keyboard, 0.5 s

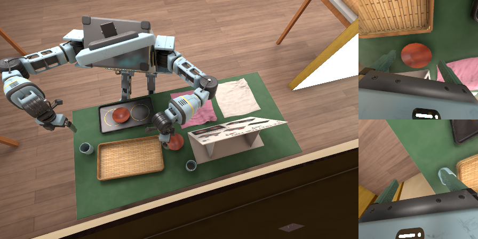R -566 868 315, -1 99 -10, 100 1 -5, 110. L -15 922 297, 15 99 -2, 15 0 99, 110. Base. Camera 999, 4 91 40, 100 -4 0

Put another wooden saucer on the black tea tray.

L> d8 f39 s3
